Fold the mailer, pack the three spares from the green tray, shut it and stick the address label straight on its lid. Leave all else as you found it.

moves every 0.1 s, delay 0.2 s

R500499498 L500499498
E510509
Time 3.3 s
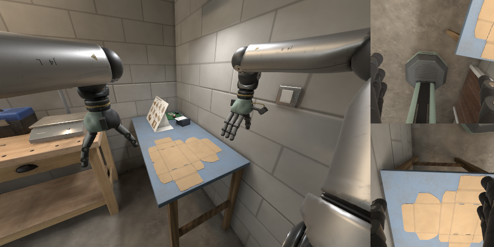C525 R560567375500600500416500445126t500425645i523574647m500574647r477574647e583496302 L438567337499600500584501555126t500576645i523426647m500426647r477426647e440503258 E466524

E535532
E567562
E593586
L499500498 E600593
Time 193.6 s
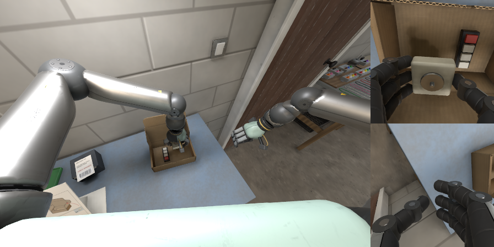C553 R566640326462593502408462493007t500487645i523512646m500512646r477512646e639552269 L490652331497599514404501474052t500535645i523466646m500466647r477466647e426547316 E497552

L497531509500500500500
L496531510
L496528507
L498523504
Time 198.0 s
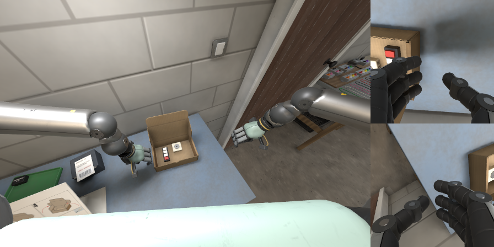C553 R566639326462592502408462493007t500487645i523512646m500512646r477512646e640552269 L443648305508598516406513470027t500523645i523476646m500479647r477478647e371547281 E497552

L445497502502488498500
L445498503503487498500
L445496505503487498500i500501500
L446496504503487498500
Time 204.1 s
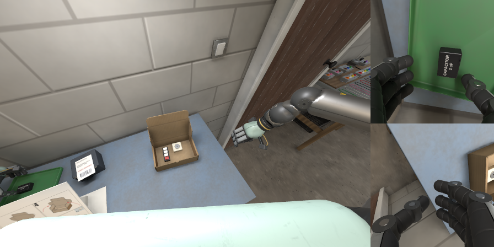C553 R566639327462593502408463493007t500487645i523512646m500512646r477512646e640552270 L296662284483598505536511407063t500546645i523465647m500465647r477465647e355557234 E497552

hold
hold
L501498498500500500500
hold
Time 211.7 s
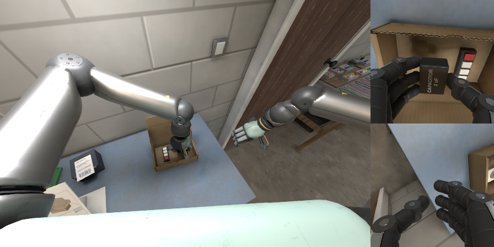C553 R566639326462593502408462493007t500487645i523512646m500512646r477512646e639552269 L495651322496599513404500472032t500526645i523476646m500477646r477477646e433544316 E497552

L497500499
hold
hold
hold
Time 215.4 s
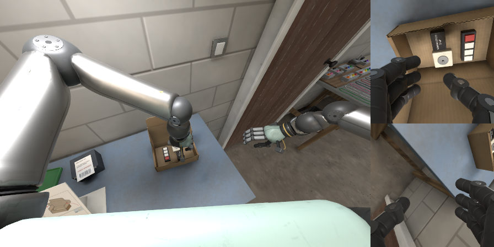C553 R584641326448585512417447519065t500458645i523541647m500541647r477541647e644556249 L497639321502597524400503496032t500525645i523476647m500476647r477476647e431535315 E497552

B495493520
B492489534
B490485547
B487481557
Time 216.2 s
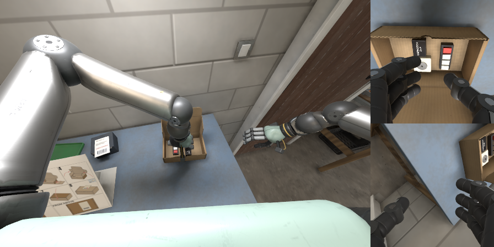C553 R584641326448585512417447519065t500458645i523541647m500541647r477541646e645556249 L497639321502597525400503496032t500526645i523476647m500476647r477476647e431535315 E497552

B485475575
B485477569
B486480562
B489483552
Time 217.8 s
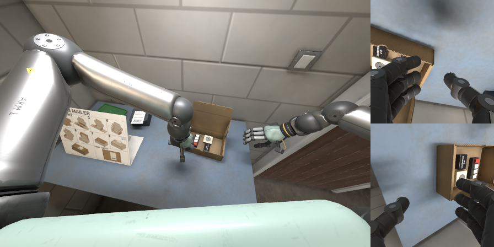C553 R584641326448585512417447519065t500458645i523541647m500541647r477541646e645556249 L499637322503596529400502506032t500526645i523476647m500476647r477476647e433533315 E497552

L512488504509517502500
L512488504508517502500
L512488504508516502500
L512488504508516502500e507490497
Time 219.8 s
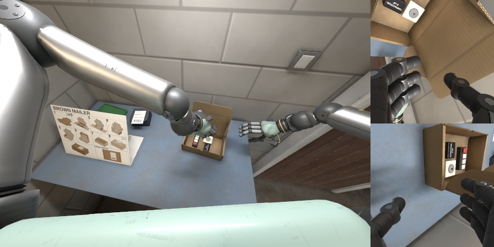C553 R582646344429569515433427516080t500451645i523548647m500548647r477548647e642557261 L528611334549569553473454585032t500526645i523476647m500476647r477476647e428522310 E497552

R483510532496499518500 L511487504508517502500
R478509526494499517500 L512487504509517501500
R474509522492499516500 L512487506509517501500
R471509518490498515500 L513489508508517502500e494501499
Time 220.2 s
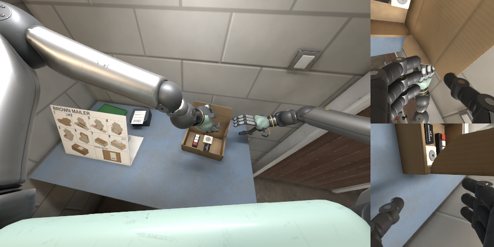C553 R574650357413548510454413521081t500450645i523549647m500549647r477549647e634565279 L534606337560564548496443582032t500526645i523476647m500476647r477476647e423522309 E497552

R462507516492498511500 L514490515508516502500e499502500
R455505513495499507500 L516491521508516502500e502505502
R455502510 L516494527507514501500e505508504
R462501506 L514496528506511501500
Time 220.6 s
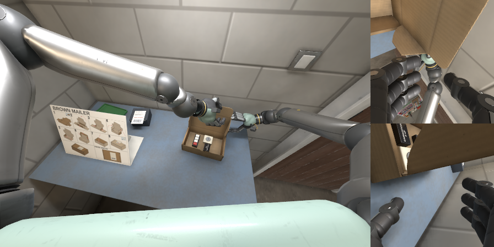C553 R557653364406535503467410529081t500450645i523549647m500549647r477549647e623576291 L541602344568561540516434573032t500526645i523476647m500476647r477476647e422523309 E497552

R477500503500501500500 L508498518503507500500
R492499500
L499499499
hold
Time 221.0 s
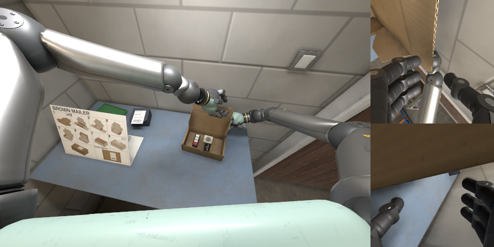C553 R549654365406535503467410530081t500450645i523549647m500549647r477549647e620578292 L544601351571560536523431569032t500526645i523476647m500476647r477476647e424525310 E497552

hold
R499499499
L498500499
hold
hold
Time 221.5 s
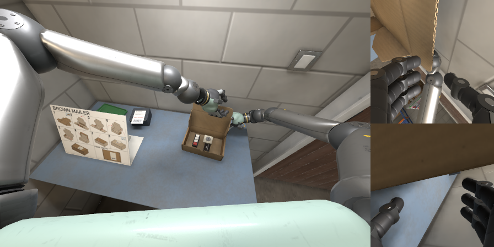C553 R549653365406535503467410530081t500450645i523549647m500549647r477549647e620578293 L544601351571560537522431569032t500526645i523476647m500476647r477476647e424525310 E497552

hold
R498499496499500500500 L501510504498499501500
R497500492498500501500i500499500m500499500r500499500 L503521509496499502500
R497500491497500501500 L502526507
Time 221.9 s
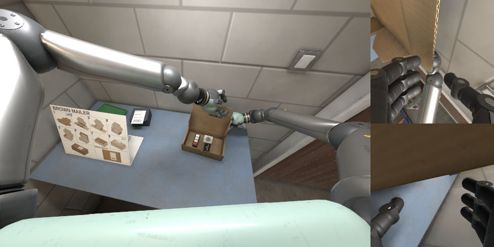C553 R549653365406535503467410530081t500450645i523549647m500549647r477549647e621578293 L545603352571561536522432570032t500526645i523476647m500476647r477476647e425526311 E497552

R497500491 L500523503t500498500i500502500m500502500r500502500
R496499493499500500500 L499514500500500500500t500495500i500505500m500505500r500505500
Lt500495500i500505500
L499499499t500495500i500505500m500505500r500505500
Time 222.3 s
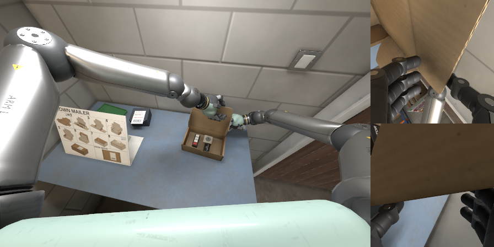C553 R548654362406534502468411533080t500450645i523548647m500548647r477548647e622579291 L545613354570563535523434572027t500523645i523478647m500479647r477479647e428532313 E497552

R500499499 L499499500t500495500i500505500m500505500r500505500
Lt500497500i500502500m500505500r500505500
L499500500t500501500i500501500m500505500r500505500
Lt500501500m500505500r500505500
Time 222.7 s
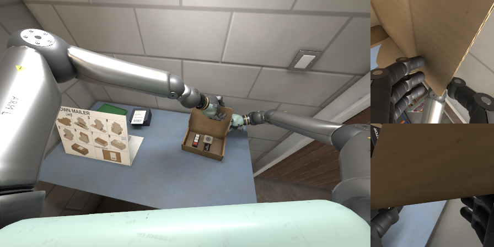C553 R548654362406534502468411533080t500450645i523548647m500548647r477548647e622579291 L545613355569563535523435572019t500520645i523481647m500484647r477484647e428532313 E497552

Lm500505500r500505500
L499499499m500505500r500505500
Lm500505500r500505500
R499499498 L499499496504500498500m500505500r500505500e500500500
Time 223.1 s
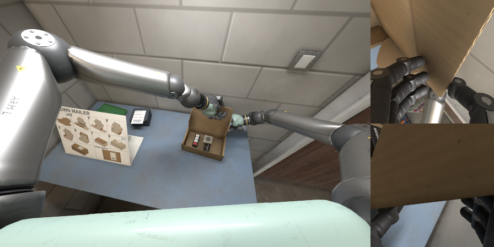C553 R548654362406534502468411533080t500450645i523548647m500548647r477548647e622579291 L545613355569563535523435572014t500521645i523481647m500490647r477490647e428533313 E497552

L498500494508500497500m500505500r500505500
R499499497501500500500 L497500493510500497500t500492497i500505498m500503498r500503498
R498499497 L497500492511500497500t500479491i500512496m500509495r500508496
R498499498501500499500 L497500493511500496500t500468484i500518493m500515492r500513493
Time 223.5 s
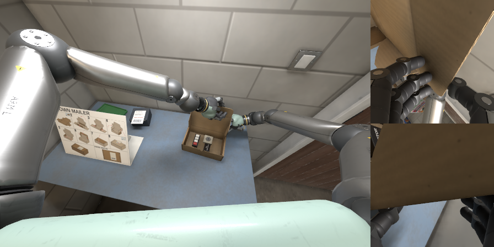C553 R548654361406534502468411533080t500450645i523548647m500548647r477548647e622579291 L545613353571557540521428566012t500521645i523481647m500492647r477495646e427533313 E497552

L498500493511501496500t500469483i500520492m500518491r500513493
R499499498 L498501494512501496500t500474486i500521492m500521490
R499499497501499500500i500501500m500501500r500501500 L498501493513500495500m500522489r500510495
L498501492514500495500
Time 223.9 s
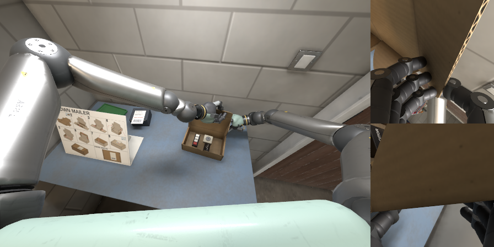C553 R548654361406535503468411532080t500450645i523548647m500548647r477548647e622578290 L544614350574547548518418554002t500512643i523484646m500492646r477501643e424538314 E497552

R498499497502500500500t500499499 L498502491515501495500e494527503
R498499497502500499500 L498503491516501494500r500510494e493539502
R498499497502499499500i500499500 L497503490516500494500e493545501
R497499497502499499500 L496506487514500495500e493548498
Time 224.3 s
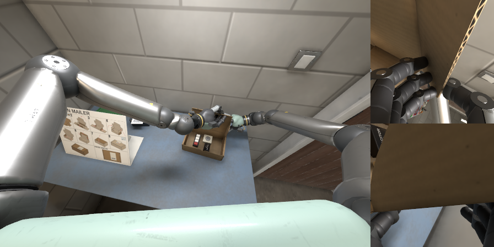C553 R548654361407535503467410529080t500450645i523550646m500549647r477549647e623578290 L543615347577532555512408537001t500512643i523486646m500493646r477501643e421549315 E497552

R497498497503499499500 L495509485512500496500e493547495
R498498497504499499500t500499500 L495513483508500497500e493544493
R499498498504499499500 L495516483i500515494r500511494e492539491
R499498498503499499500t500499501 L495520485i500512495m500518490e492536490
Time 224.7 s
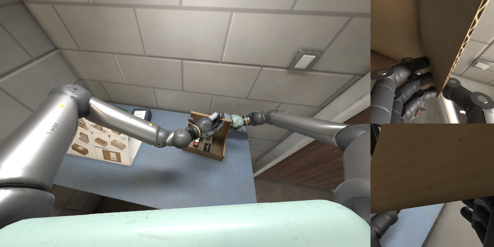C553 R548654360407537503465409524081t500449644i523549646m500549647r477549647e623577290 L541619341578519560507403522000t500512643i523491645m500496645r477501643e418567313 E497552

R499498498503499499500 L497524489i500507497r500512493e494535489
R499499498503499499500 L498526495i500503498m500515491r500515491e499528491
R499499498503499499500 L499525498i500498501m500514492r500519489
L500518499t500476487i500504498m500513493
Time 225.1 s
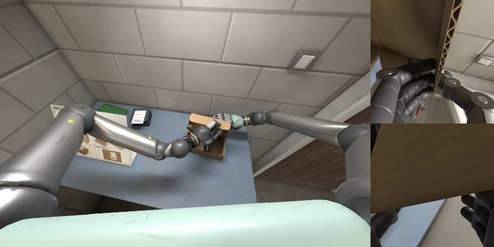C553 R548653360407538504464409520082t500448645i523549646m500549647r477549647e624576290 L540626338578518560506402521000t500512643i523498642m500498645r477495645e416580309 E497552

R499500499t500501500 Lt500476487m500512493r500524486
Lr500526484
hold
Lt500478489i500499500m500511494r500521488
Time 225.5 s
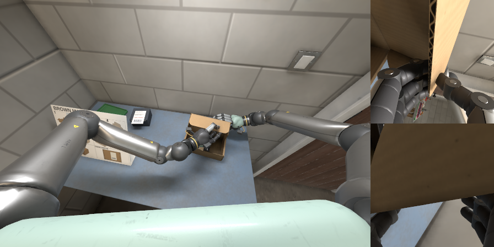C553 R548653360408538504463409518082t500449645i523549646m500549647r477549647e624576290 L540629338577517561506402520000t500513643i523500641m500498645r477493646e416583309 E497552

R500499498501500500500 L498508495t500482492i500498501m500509495r500519489e497506497
R500499497503499500500 L496509491t500488495m500506497r500514493e494510494
R500499497503499499500 L496510490t500496499i500500501m500502499r500505498
R499499498503499499500i500501500 L496511492t500500499i500501500m500499500r500501500
R498499497505498499500 L496513489496500501500t500499500i500500499r500500499e494512493
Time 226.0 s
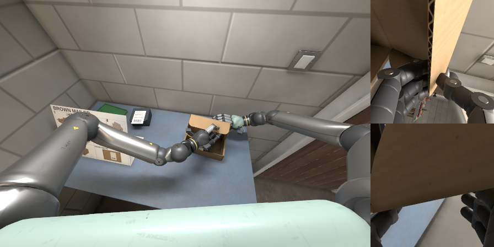C553 R548653359408538504463408515081t500449645i523549646m500549647r477549647e625576289 L539631336577518561507402520000t500515643i523499641m500497645r477492647e415586307 E497552

R498498496508498498500 L495514486495500501500t500497499i500500499r500501499e491517489
R498498494510497497500 L495515483494498502500t500496499r500501499e493515490
R497498493512497497500 L495516482493497503500t500496498i500498500m500498499r500499499
R498500493513497497500 L495518482491496505500t500500498i500492502m500493499r500494499
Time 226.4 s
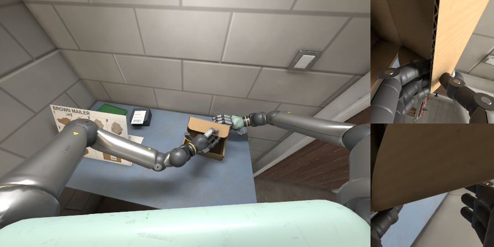C553 R547653358409540505460408504081t500449645i523549646m500549647r477549647e626574288 L537636331576522561508404525007t500520645i523499641m500495646r477490647e412592303 E497552

R498501494512497497500 L495519483490496505500t500505499i500484504m500485499r500487500
R499500496507498498500 L497514490493497504500t500506499i500482505m500482499r500487500
Rt500499500 Lt500505500i500486504m500486501
Lt500503499i500491502m500494501
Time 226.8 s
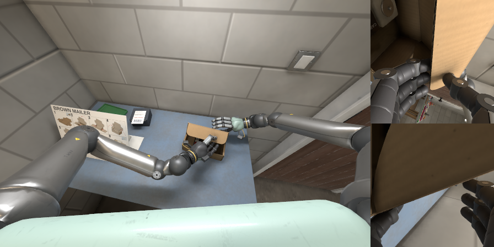C553 R547654356410543508457411488081t500450645i523550646m500549647r477549647e628573286 L535642325571533562511407536028t500528645i523487644m500482645r477481646e412596301 E497552

Li500495501
Lt500499500
Ri500499500 Lt500497500
Lt500496500m500501500
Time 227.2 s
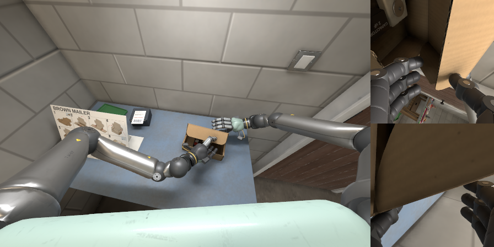C553 R547654356410543508457411488081t500449645i523550646m500549647r477549647e628572286 L535643324571534562512408537040t500534644i523478646m500476646r477477646e413596301 E497552

Lt500494500
hold
Rt500499499 Lt500493500
Lt500493499
Lt500493499
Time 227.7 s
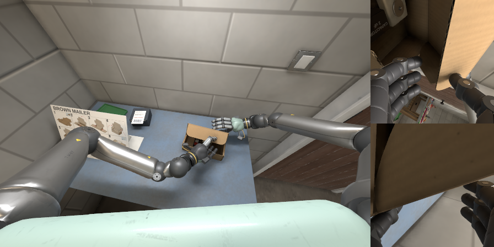C553 R547654356410543508457411488082t500449645i523549646m500549647r477549647e628572286 L535643324571533562512408537038t500533645i523478646m500477646r477477646e413596301 E497552

Ri500500501 Lt500493499
Lt500493499
hold
Rt500500501 Lt500493499
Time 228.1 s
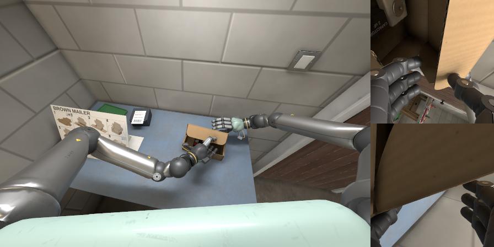C553 R547654356410543508457411488082t500448644i523549647m500549647r477549647e628573286 L535643324571533562512408536036t500530645i523478646m500477646r477477646e413596301 E497552

Rt500501501i500501500 Lt500496499i500497500m500497500r500497500
R499500497504499499500i500499499 L497505496494499502500
R499500494508497498500i500501499m500499500r500499500 L494511491488497505500t500498500i500496500
R499501492511497497500t500501500 L493515488484496508500t500501500i500496500m500496500r500497500
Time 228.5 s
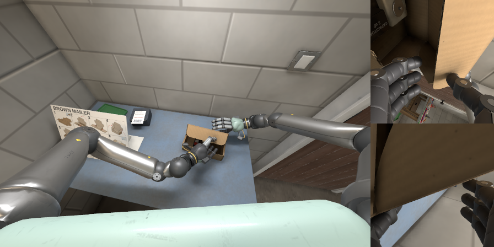C553 R547654356410543508456411487082t500449645i523550647m500549647r477549647e628572286 L535643324571534562512408537036t500529645i523476646m500476646r477476646e412595301 E497552

R499501492512497497500t500507500i500498500m500496500r500496500 L494517487483496509500m500498500
R499502493512497497500t500514499i500494500m500493500r500493500 L496518489483496509500t500505500i500495500m500495500r500495500
R499503493512497498500t500520499i500490501m500490500r500490500 L497518492483497508500i500498500m500498500r500498500
R499502493512496498500t500520498i500490500m500490500r500490500 L496518495485498507500t500508500i500496500m500495500r500495500
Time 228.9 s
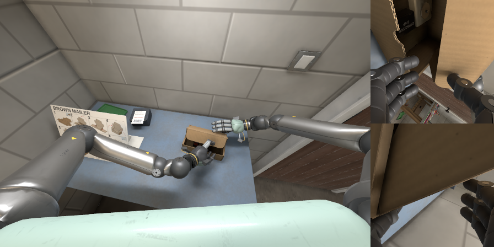C553 R547655353411545512454417468076t500452645i523548646m500546647r477546646e630571283 L533650318562556555519422559042t500531645i523472646m500472646r477472646e411594301 E497552

R499502492512496497500t500514499m500495500r500495500e502497498 L496519497488499505500t500509500i500497500
R498502493513497497500t500507499i500496500m500499500r500499500e502497498 L497518497492500503500t500510500i500497500
R498503492514497498500t500498500i500500499m500505500r500505500 L497517497495500502500t500509500
R498503493510498499500t500491500i500503500m500508500r500508500 L497512497t500508500
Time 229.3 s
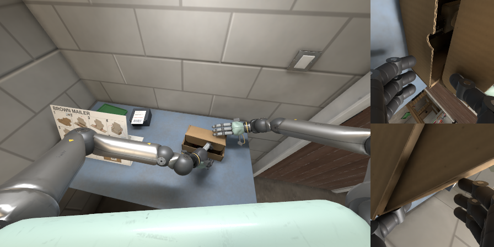C553 R547656351412545516453427451057t500463645i523543647m500538647r477538647e631570281 L532658316557568546522434571051t500536644i523468646m500468646r477468646e411597299 E497552

Rt500490500
Rt500490500i500504500m500505500r500505500 Lt500507501
hold
Rt500497500i500503500
